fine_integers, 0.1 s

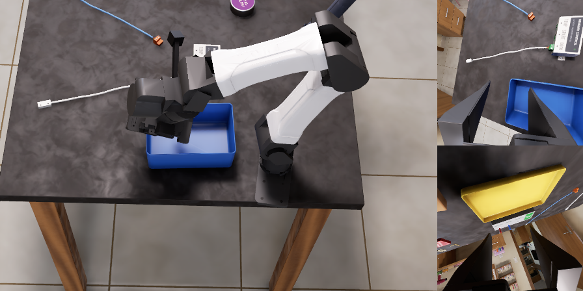R 315 -346 119, 59 39 -71, -34 91 22, 75. L 321 259 133, 39 -33 -86, -92 -11 -38, 75. Camera 172 1020 1308, 1 -49 -87, -99 -13 6
31531,-34610,11896,-3229,23752,4292,7500,32109,25924,13309,-21618,20739,-8311,7500

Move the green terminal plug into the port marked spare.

31531,-34610,11896,-3229,23753,4292,7500,31767,22986,13383,-19613,23820,-7161,6199
